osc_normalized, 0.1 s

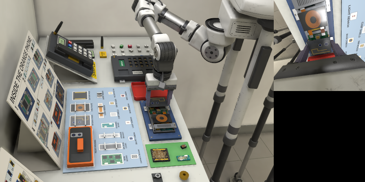R 467 225 55, 0 0 -100, 98 22 0, 71. Base. Camera 538 1168 777, 1 -81 -58, -100 -7 7

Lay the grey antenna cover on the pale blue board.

[0.035, 0.011, 0.011, 0.000, 0.000, 0.000, -0.15, 0.000, 0.000, 0.000]
